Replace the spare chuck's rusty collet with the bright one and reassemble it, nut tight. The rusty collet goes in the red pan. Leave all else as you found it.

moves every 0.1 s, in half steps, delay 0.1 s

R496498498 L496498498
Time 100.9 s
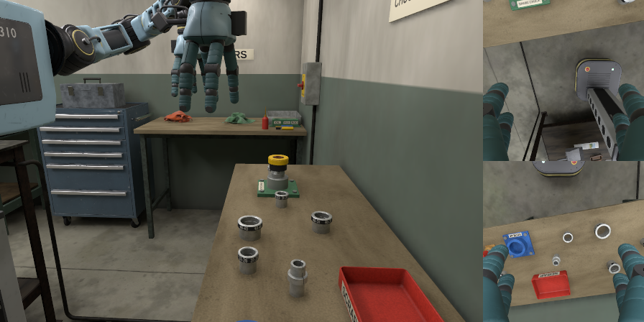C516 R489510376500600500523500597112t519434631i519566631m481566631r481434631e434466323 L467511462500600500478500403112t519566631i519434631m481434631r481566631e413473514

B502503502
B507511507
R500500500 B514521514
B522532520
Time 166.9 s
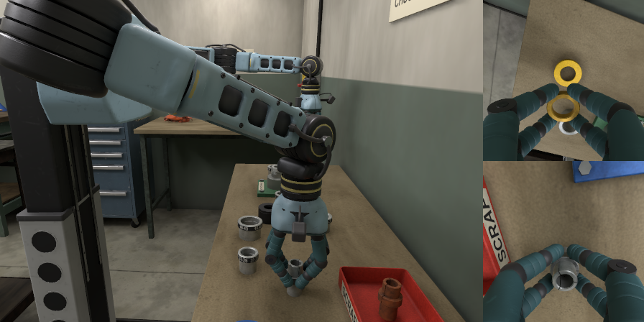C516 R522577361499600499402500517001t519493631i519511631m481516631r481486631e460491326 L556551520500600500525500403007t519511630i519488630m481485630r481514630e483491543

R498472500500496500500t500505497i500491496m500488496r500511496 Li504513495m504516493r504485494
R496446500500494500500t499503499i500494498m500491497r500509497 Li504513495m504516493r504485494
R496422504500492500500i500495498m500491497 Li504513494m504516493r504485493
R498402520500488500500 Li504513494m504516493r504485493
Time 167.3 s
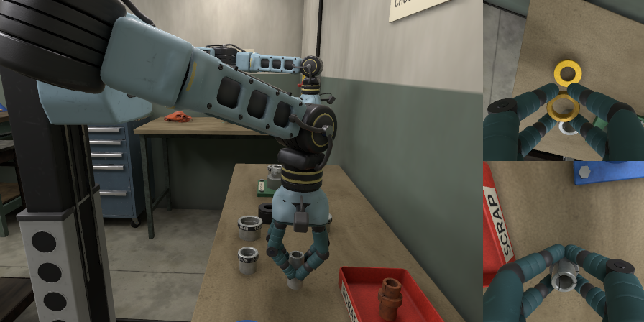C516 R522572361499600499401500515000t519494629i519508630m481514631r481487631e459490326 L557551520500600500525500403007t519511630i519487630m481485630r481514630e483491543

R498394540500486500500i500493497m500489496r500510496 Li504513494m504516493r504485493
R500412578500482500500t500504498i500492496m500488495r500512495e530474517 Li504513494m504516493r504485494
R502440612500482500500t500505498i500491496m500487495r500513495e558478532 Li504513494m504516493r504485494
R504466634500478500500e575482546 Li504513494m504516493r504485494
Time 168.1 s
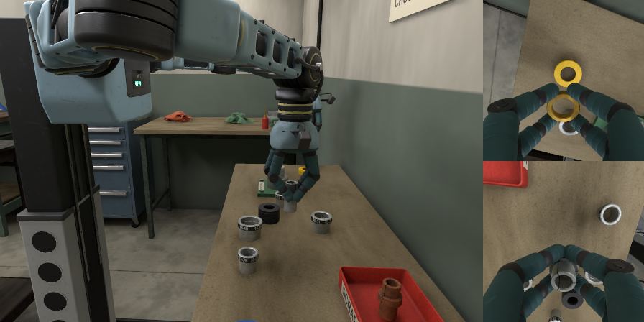C516 R523553392500600499400500494000t519494630i519507629m481514631r481487631e472484334 L557551520500600500525500403007t519511630i519488630m481485630r481514630e483491543

R502490647502474500500e579492596 Li504513494m504516493r504485494
R502490647502474500500 Li504513494m504516493r504485494
R502490647502474500500 Li504513494m504516493r504485494
R504488646502476500500 Li504513494m504516493r504485493
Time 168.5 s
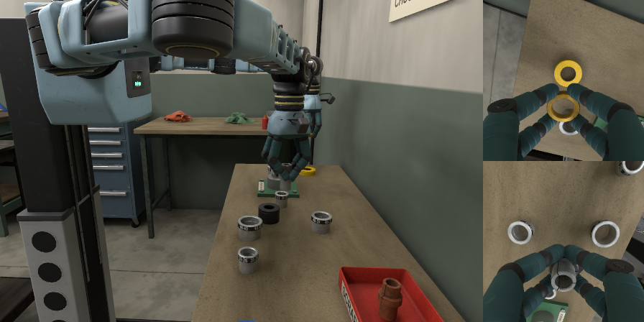C516 R524551416500600499402499479000t519494630i519507629m481514631r481487631e485483349 L556551520500600500525500403007t519511630i519488630m481485630r481514630e483491543

R504490646502476500500 Li504513494m504516493r504485493
R504490646502478498500e540502628 Li504513494m504516493r504485493
R502490645502478498500e531502635 Li504513494m504516493r504485493
R502488645502480498500e519504637 Li504513494m504516493r504485494
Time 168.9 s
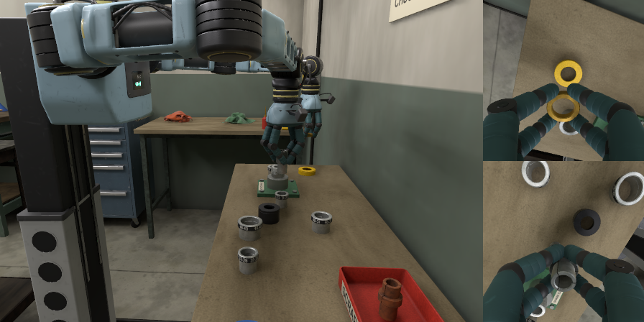C516 R525550441499600498406499466000t519494630i519507629m481514631r481487631e494483369 L557551520500600500525500403007t519511630i519488630m481485630r481514630e483491543

R502490645502482498500e507508642 Li504513494m504516493r504485494
R503496642502486498500e493514642 Li504513494m504516493r504485494
R502506635502488498500e483522645 Li504513494m504516493r504485493
R501522604e478526615 Li504513494m504516493r504485493
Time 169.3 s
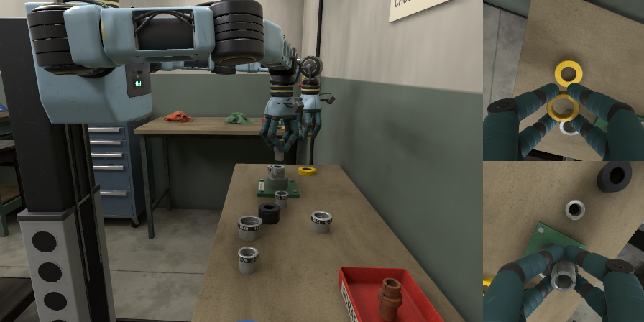C516 R526549465500600498410499457000t519494630i519507629m481514631r481487631e497484393 L556551520500600500525500403007t519511630i519488630m481485630r481514630e483491543

R501532568502494498500e481524581 Li504513494m504516493r504485493
R499528532 Li504513495m504516493r504485494
R501516510 Li504513494m504516493r504485494
Li504513494m504516493r504485494
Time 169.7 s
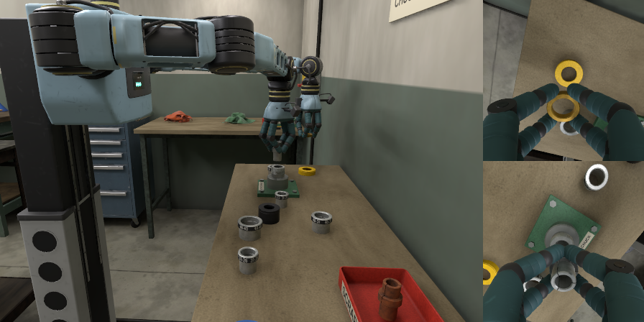C516 R526554477500600498411499454000t519494630i519507629m481514631r481487631e494488409 L556551520500600500525500403007t519511630i519488630m481485630r481514630e483491543

R500500496502500500500 Li504513494m504516493r504485494
Li504513494m504516493r504485493
Li504513494m504516493r504485493
R498504498 Li504513494m504516493r504485493
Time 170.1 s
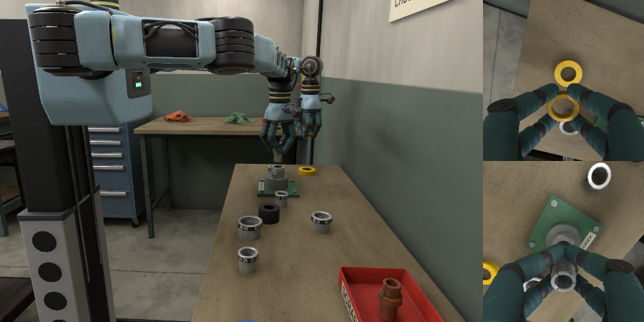C516 R527554477500600499411500453000t519494630i519507629m481514631r481487631e493488409 L556551520500600500525500403007t519511630i519488630m481485630r481514630e483491543

R500514498 Li504513495m504516493r504485494
R502524496 Li504513494m504516493r504485494
R500528496 Li504513494m504516493r504485494
R500528496 Li504513494m504516493r504485494
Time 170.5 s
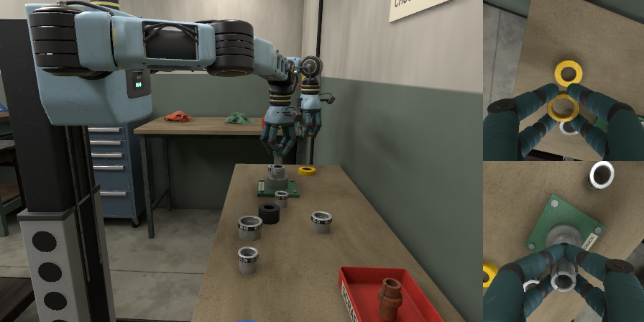C516 R527557477500600499411499454000t519494630i519507629m481514631r481487631e493489409 L556551520500600500525500403007t519511630i519488630m481485630r481514630e483491543

R498526496 Li504513494m504516493r504485493
R498526496 Li504513494m504516493r504485493
R496526496 Li504513494m504516493r504485493
R498522496 Li504513494m504516493r504485494
